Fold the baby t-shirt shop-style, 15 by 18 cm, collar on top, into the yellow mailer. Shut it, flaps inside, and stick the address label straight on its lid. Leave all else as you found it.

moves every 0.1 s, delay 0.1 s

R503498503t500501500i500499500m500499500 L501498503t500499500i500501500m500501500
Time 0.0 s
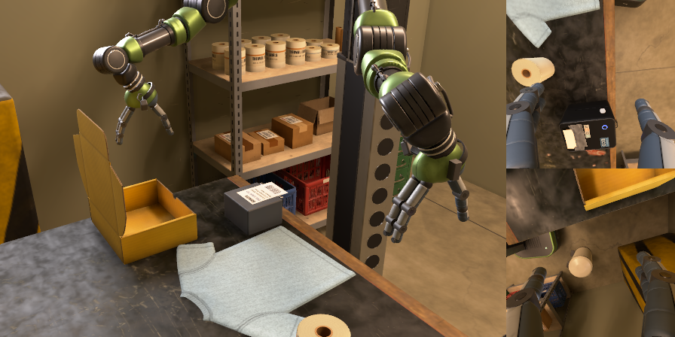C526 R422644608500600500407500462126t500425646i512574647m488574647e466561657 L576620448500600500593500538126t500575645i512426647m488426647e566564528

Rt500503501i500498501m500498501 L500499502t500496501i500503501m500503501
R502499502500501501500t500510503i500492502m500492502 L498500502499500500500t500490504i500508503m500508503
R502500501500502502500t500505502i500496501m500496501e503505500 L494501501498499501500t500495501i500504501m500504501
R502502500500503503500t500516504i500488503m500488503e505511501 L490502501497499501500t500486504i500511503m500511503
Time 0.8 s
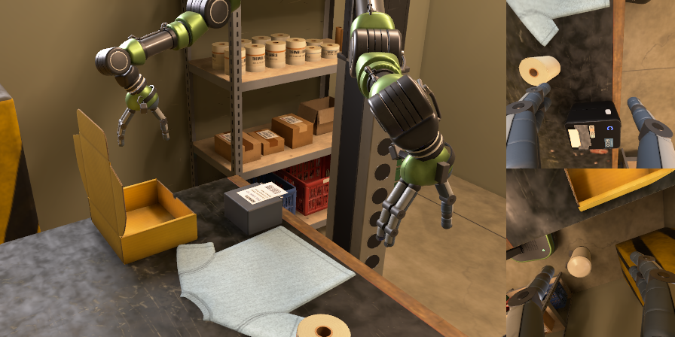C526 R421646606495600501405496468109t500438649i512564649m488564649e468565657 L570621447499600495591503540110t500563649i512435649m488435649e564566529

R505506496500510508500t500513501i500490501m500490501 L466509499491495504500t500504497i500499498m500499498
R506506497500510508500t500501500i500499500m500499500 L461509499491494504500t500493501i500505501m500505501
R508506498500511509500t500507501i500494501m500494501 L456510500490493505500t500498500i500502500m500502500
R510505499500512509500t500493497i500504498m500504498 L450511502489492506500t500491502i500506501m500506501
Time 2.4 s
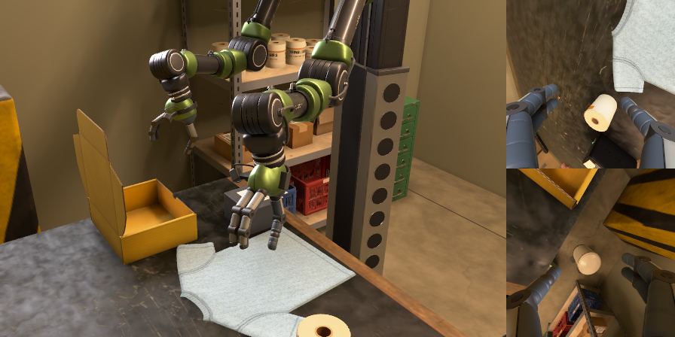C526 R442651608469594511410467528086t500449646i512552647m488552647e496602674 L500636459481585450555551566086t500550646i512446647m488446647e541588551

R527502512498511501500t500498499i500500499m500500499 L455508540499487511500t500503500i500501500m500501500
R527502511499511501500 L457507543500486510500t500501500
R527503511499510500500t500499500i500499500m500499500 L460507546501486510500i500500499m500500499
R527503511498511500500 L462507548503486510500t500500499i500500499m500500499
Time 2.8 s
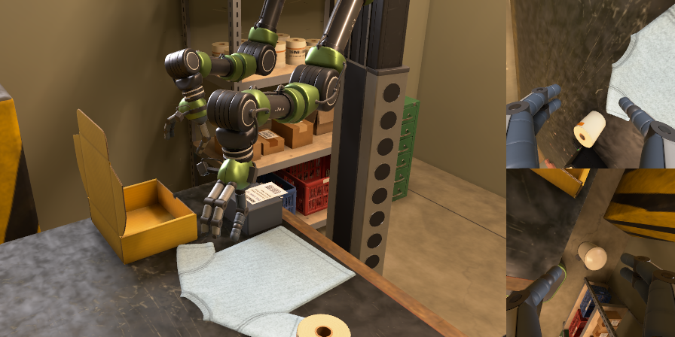C526 R451652612469594514415466540086t500448646i512551646m488551646e503607680 L484639473480582446537557573085t500551646i512449647m488449647e537594560

R528503511497511500500t500504500i500497500m500497500 L465508550504487510500t500496500i500502500m500502500
R530503511497511499500t500512499i500491500m500491500 L467507552505487509500t500486499i500509500m500509500
R531503511497511499500t500501500i500498500m500498500 L470507555506487508500t500495500i500505500m500505500
R532503511497512499500t500512499i500489500m500489500 L473507557507487507500t500487499i500512500m500512500
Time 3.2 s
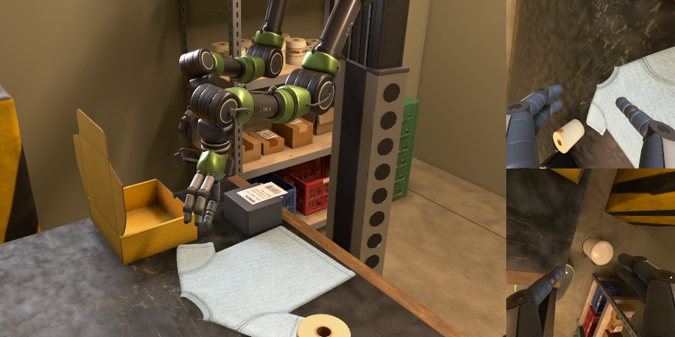C526 R460653615471595515421468552073t500455645i512545647m488545647e509611686 L472642489479582446519557580072t500543645i512454646m488454646e535599569

R532502511497512499500t500498500i500500501m500500501 L476507560508487507500t500504500i500500501m500500501
R532501510496512498500t500499500i500499500m500499500 L478507561509488506500t500502500i500501500m500501500
R532501510496512498500t500497500 L481507563510488506500t500506501i500498500m500498500
R532500510495512497500t500501500i500500499m500500499 L484506564511488505500t500500501i500501500m500501500
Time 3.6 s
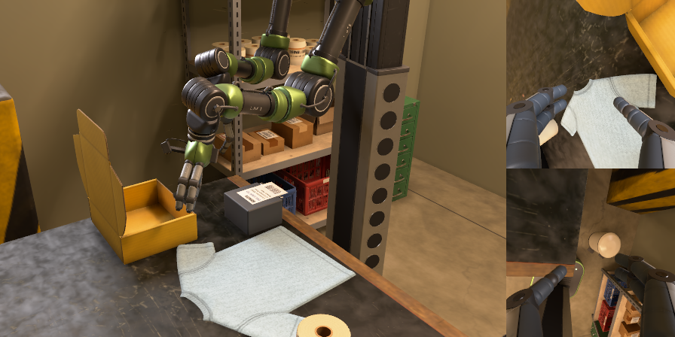C526 R471654618475596515428471564070t500456645i512543647m488543647e515615692 L463645509481585451502550587068t500543645i512458647m488458647e535604578

R532500511495512497500t500504500i500498500m500498500 L487505566511488504500i500501500m500501500
R533499511495511497500t500510499i500493499m500493499 L489505567512488503500t500499500
R532499511495511496500t500505500i500496500m500496500 L493505569513489502500t500497500i500503500m500503500
R531498510495510496500t500513498i500489499m500489499 L496504569514489501500t500488498i500510499m500510499
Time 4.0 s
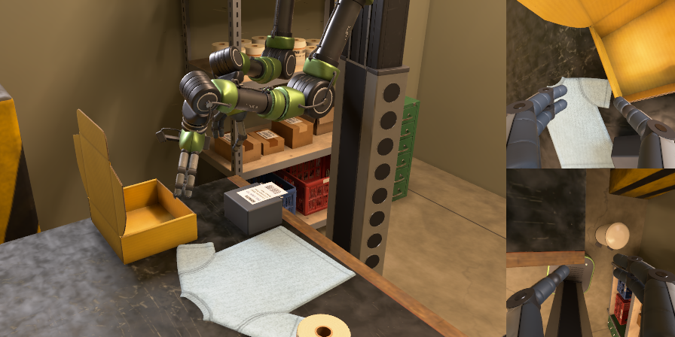C526 R482654621480597513437477574060t500462645i512539646m488539646e521617700 L459647531483590460487538591067t500543646i512458647m488458647e537608587

R530497510495510496500t500498500i500500501m500500501 L499503570514490500500t500497500i500502500m500502500
R529496510495510496500t500498500i500500501m500500501 L502502569514490499500t500487498i500511499m500511499
R528496509495510495500t500495501i500502500m500502500 L505501567514491498500t500502500i500499500m500499500
R527495509496509495500t500500501i500499500m500499500 L507500564513492497500t500501500i500501500m500501500
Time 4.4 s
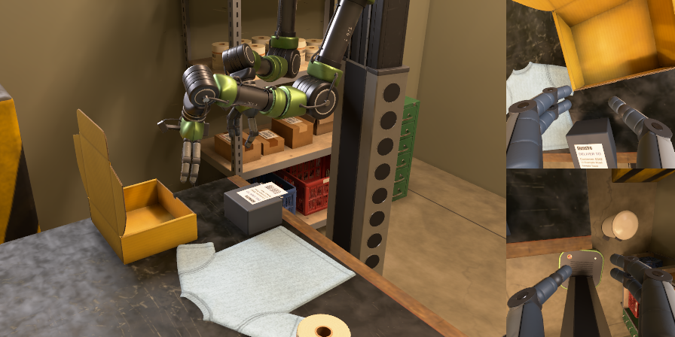C526 R492653624486599509446485583056t500463645i512536647m488536647e526618708 L458648555488595473475524594048t500532645i512467646m488467646e541612595

R526495508496508495500t500503500i500498499m500498499 L509499559513493497500
R524495508496508495500t500508499i500494499m500494499 L510499554512494496500t500500501
R522495507496507496500t500505500i500496500m500496500 L511498547511494497500t500497500i500502500m500502500
R520495506496507496500t500513498i500489499m500489499 L511497543510495496500t500491498i500507499m500507499
